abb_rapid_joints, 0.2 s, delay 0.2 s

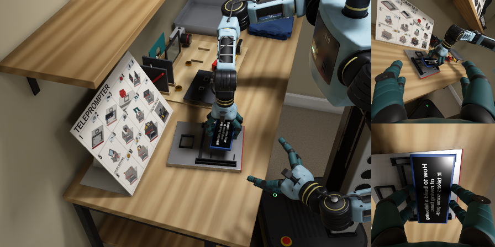R joints 78 14 -98 94 77 -80 -84, 407 18 70, 0 -1 -100, -97 24 -1, 66, tips 19 -42 131, 19 41 131, -19 40 131, -19 -42 131. L joints 107 133 -129 125 -31 59 -157, 313 293 214, 48 -85 -20, -68 -51 53, 112, tips 19 66 131, 19 -66 131, -19 -66 131, -19 66 131. Torso joints 703. Base. Camera 521 958 1024, 1 -72 -69, -100 3 -5
T_ROB_R: MoveAbsJ [78.0,13.5,-98.2,93.7,77.0,-80.4,-83.9], vmax, fine, tool0;
T_ROB_R: g_MoveTo 65.9;
T_ROB_R: Set_thumb [18.6,-41.6,131.1];
T_ROB_R: Set_index [18.6,40.5,131.3];
T_ROB_R: Set_middle [-18.6,40.1,131.2];
T_ROB_R: Set_ring [-18.6,-42.0,131.0];
T_ROB_L: MoveAbsJ [107.2,132.9,-129.2,125.4,-30.8,59.1,-156.6], vmax, fine, tool0;
T_ROB_L: g_MoveTo 111.7;
T_ROB_L: Set_thumb [18.6,66.0,131.1];
T_ROB_L: Set_index [18.6,-66.1,131.0];
T_ROB_L: Set_middle [-18.6,-66.1,131.0];
T_ROB_L: Set_ring [-18.6,66.1,131.1];
Set_torso [702.9];
Set_base [0.0,0.0,0.0];

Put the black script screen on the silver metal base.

T_ROB_R: MoveAbsJ [76.1,9.7,-99.4,89.9,75.0,-78.7,-85.7], vmax, fine, tool0;
T_ROB_R: g_MoveTo 50.9;
T_ROB_R: Set_thumb [18.6,-24.0,129.2];
T_ROB_R: Set_index [18.6,11.1,126.0];
T_ROB_R: Set_middle [-18.6,12.0,126.2];
T_ROB_R: Set_ring [-18.6,-11.9,125.9];
T_ROB_L: MoveAbsJ [107.2,132.9,-129.2,125.5,-30.8,59.1,-156.6], vmax, fine, tool0;
T_ROB_L: Set_thumb [18.6,66.1,131.0];
T_ROB_L: Set_ring [-18.6,66.1,131.0];
